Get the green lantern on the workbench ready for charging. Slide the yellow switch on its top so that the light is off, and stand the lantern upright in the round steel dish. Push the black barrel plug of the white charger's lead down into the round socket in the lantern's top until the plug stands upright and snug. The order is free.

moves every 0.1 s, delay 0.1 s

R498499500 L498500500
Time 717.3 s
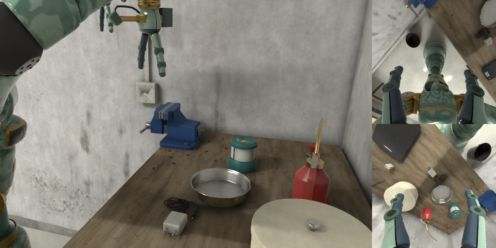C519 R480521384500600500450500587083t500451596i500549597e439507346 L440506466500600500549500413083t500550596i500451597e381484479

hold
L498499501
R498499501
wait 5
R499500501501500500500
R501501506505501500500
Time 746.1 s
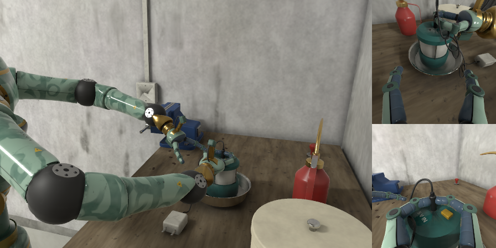C519 R520576420549492587587500451004t500491584i500506585e449561346 L501585434567546441434500425083t500550596i500451597e415554485

Rt500493501i500509500
Rt500494501i500509500
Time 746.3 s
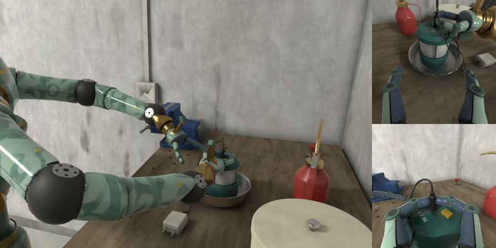C519 R520576420549492587587500451010t500488584i500509584e449561346 L501585434567546441434500425083t500550596i500451597e415555485

Rt500497500i500504500
Rt500499500
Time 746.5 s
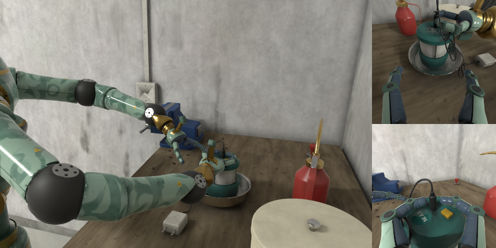C519 R520576420549492587587500451019t500484585i500515584e449561346 L501585434567546441434500425083t500550596i500451597e415555485

Rt500501500
R498498501
R497496499t500495500i500506500 L497498501
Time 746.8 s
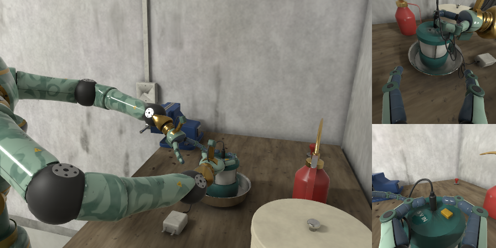C519 R520576420549493587587500451020t500485584i500515584e449561346 L501585434567546441434500425083t500550596i500451597e415555485

R493495492t500493500i500507500 L493493504
R488495483 L489488507
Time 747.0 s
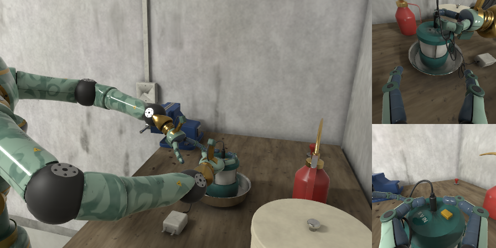C519 R519575418549493587587500451027t500481585i500519584e448560344 L501584435567546441434500425083t500550596i500451597e415553486

R484492476 L487485509
R482489472 L487485510
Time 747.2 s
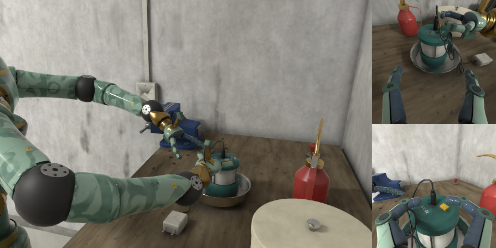C519 R516574413549493587587500451033t500478584i500521584e445558340 L498581436567546441434500425083t500550596i500451597e413550490

R482488474 L488485509
R485489478 L490487508
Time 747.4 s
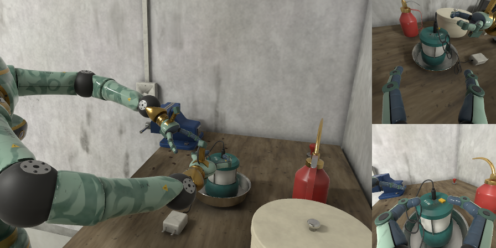C519 R512571407549493587587500451034t500478584i500522584e442554335 L496578438567546441434500425083t500550596i500451597e412547493

R490493488 L493492505
hold
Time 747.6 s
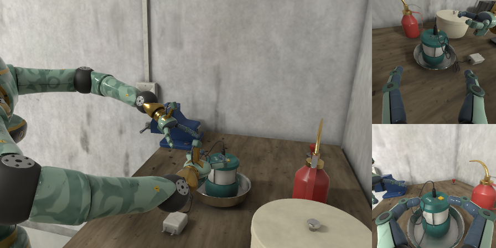C519 R510570404549493587587500451034t500478584i500522584e440551333 L495576439567546441434500425083t500550596i500451597e411546495

R498499500
hold
hold
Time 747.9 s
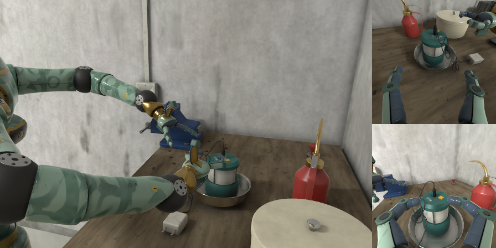C519 R510570404549493587587500451034t500478584i500522584e440551332 L495576440567546441434500425083t500550596i500451597e411546495

hold
L497498500
L496497500
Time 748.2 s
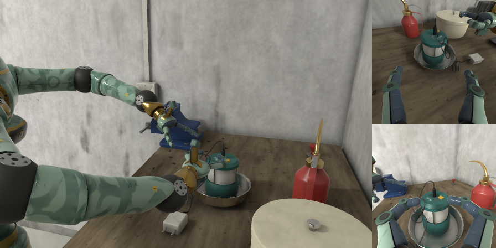C519 R510570404549493587587500451034t500478584i500522584e440551332 L495576439567546441434500425083t500550596i500451597e411546495

hold
hold
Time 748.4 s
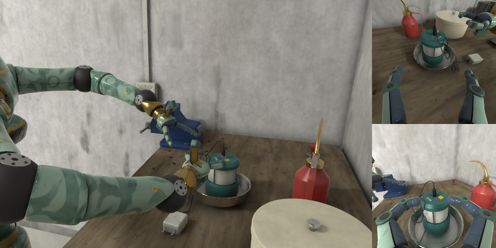C519 R510570404549493587587500451034t500478584i500522584e440551332 L494576440567546441434500425083t500550596i500451597e410545495

hold
hold
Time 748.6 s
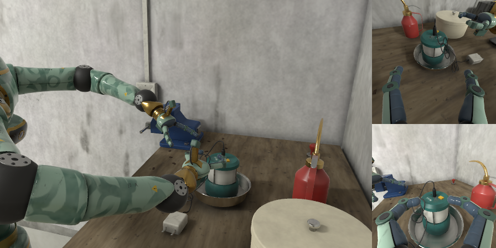C519 R510570404549493587587500451034t500478584i500522584e440551332 L494576440567546441434500425083t500550596i500451597e410545495

hold
hold
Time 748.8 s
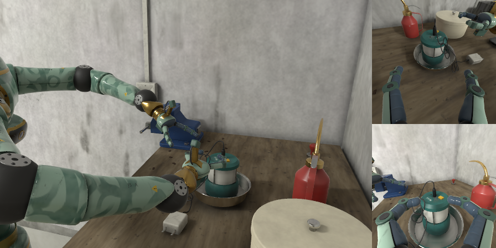C519 R510570404549493587587500451034t500478584i500522584e440551332 L494576439567546441434500425083t500550596i500451597e410545495

hold
hold
